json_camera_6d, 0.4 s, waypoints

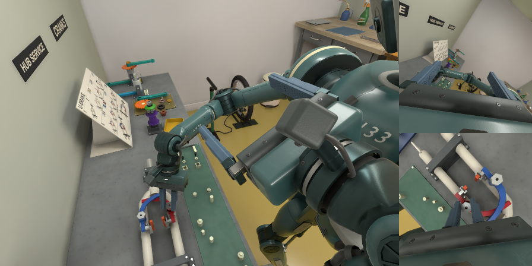R -97 228 672, -4 95 31, -97 -11 21, 22. L 59 -33 288, -43 -50 75, 80 -60 6, 110. Base. Camera 1518, -5 -77 -63
{"right": {"position": [-0.097, 0.228, 0.672], "rotation": [-0.229, 0.296, -0.927, -0.973, -0.108, 0.206], "gripper": 0.022}, "left": {"position": [0.059, -0.033, 0.288], "rotation": [-0.422, -0.627, -0.654, 0.799, -0.598, 0.058], "gripper": 0.110}, "base": [0.000, 0.000, 0.000]}

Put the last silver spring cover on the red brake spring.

{"right": {"position": [-0.097, 0.234, 0.675], "rotation": [-0.230, 0.296, -0.927, -0.972, -0.108, 0.206], "gripper": 0.018}, "left": {"position": [0.059, -0.033, 0.288], "rotation": [-0.422, -0.627, -0.655, 0.799, -0.598, 0.058], "gripper": 0.110}, "base": [0.000, 0.000, 0.000]}
